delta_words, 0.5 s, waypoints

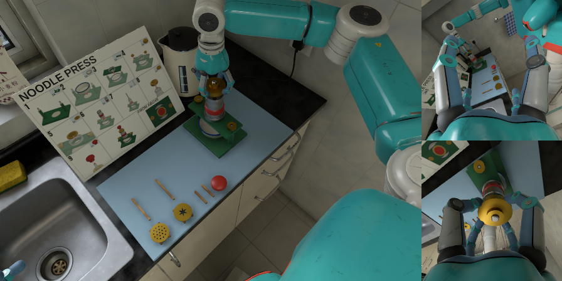R -3 552 543, 1 100 1, 87 -1 -50, 52, tips 0 -29 123, 37 0 123, 0 36 123, -28 0 122. L -253 430 22, 79 14 59, 60 -34 -73, 126, tips 0 73 123, 73 0 123, 0 -73 123, -73 0 123. Base. Camera 771, -1 83 55, 100 1 0

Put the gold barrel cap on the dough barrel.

R down 11 close 15t500517493i473502490m504473490r522502491 L right 0 B500500500
